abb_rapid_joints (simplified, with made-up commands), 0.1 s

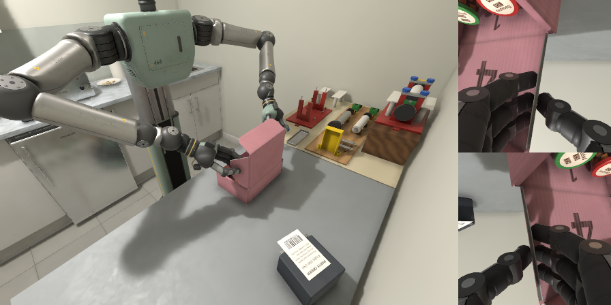R joints 81 56 -118 115 8 -24 -4, 603 -110 165, 69 54 -48, -57 82 9, 0, tips 0 -10 144, 23 5 146, 0 5 146, -23 6 147. L joints 70 62 -103 114 1 -19 -8, 604 145 166, 69 -53 -49, 57 82 -9, 0, tips 0 9 144, 23 -5 146, 0 -6 146, -23 -7 146. Torso joints 841. Base. Camera 954 -491 613, -57 57 -59, 73 69 -4
T_ROB_R: MoveAbsJ [80.5,55.6,-118.0,114.7,7.7,-23.9,-3.6], v10, fine, tool0;
T_ROB_R: g_MoveTo 0.0;
T_ROB_R: Set_thumb [0.0,-10.0,144.3];
T_ROB_R: Set_index [23.0,4.9,145.6];
T_ROB_R: Set_middle [0.0,5.5,146.4];
T_ROB_R: Set_ring [-23.0,6.5,146.9];
T_ROB_L: MoveAbsJ [69.6,62.3,-103.0,114.4,0.6,-19.0,-8.3], v10, fine, tool0;
T_ROB_L: g_MoveTo 0.0;
T_ROB_L: Set_thumb [0.0,9.2,144.3];
T_ROB_L: Set_index [23.0,-5.3,145.5];
T_ROB_L: Set_middle [0.0,-6.2,146.3];
T_ROB_L: Set_ring [-23.0,-7.4,146.4];
Set_torso [840.9];
Set_base [0.0,0.0,0.0];

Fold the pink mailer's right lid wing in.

T_ROB_R: MoveAbsJ [77.1,52.7,-116.7,117.2,12.4,-36.2,-2.0], v150, fine, tool0;
T_ROB_R: Set_thumb [0.0,4.0,137.7];
T_ROB_R: Set_index [23.0,1.0,143.9];
T_ROB_R: Set_middle [0.0,-1.6,143.3];
T_ROB_R: Set_ring [-23.0,-1.9,143.4];
T_ROB_L: MoveAbsJ [66.2,59.7,-102.5,117.3,6.3,-30.9,-6.8], v150, fine, tool0;
T_ROB_L: Set_thumb [0.0,-4.2,138.3];
T_ROB_L: Set_index [23.0,-0.4,143.5];
T_ROB_L: Set_middle [0.0,0.7,143.3];
T_ROB_L: Set_ring [-23.0,0.4,143.1];
Set_base [0.1,-0.2,0.0];
